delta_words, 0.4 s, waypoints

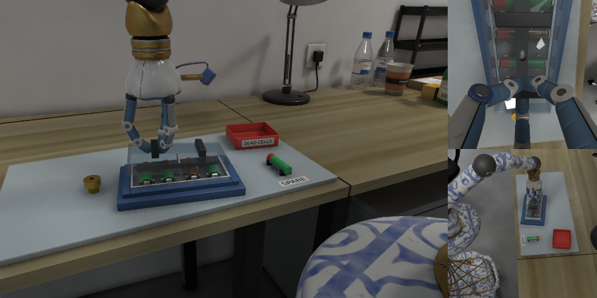R -111 227 522, 1 100 1, -28 1 -96, 6, tips 0 -5 146, 5 4 147, -18 10 146. Base. Camera 326, 0 41 91, 100 -1 0

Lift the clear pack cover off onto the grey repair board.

R right 1 up 33 away 52 tipaway 0 close 1t500518490i478487483m520488489 B500500500
